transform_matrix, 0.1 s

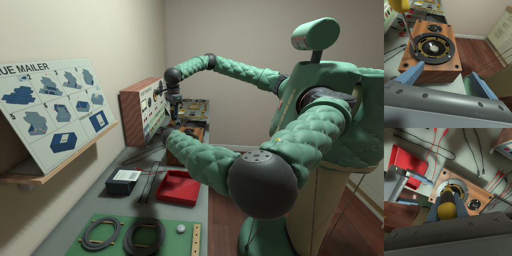R 725 23 1109, -1 -1 -100, 65 -76 0, 29. L 640 103 984, -18 -83 -53, -98 21 0, 110. Base. Camera 495 952 1443, 13 -91 -40, -99 -14 1
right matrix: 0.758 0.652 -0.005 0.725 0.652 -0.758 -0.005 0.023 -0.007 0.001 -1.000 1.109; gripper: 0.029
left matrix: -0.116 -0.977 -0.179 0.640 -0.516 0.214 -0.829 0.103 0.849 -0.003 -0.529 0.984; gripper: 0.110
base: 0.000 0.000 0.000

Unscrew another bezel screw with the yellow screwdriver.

right matrix: 0.873 0.488 -0.003 0.725 0.488 -0.873 0.002 0.024 -0.001 -0.003 -1.000 1.110; gripper: 0.019
left matrix: -0.116 -0.977 -0.179 0.639 -0.517 0.214 -0.829 0.103 0.848 -0.003 -0.530 0.984
base: 0.000 0.000 0.001
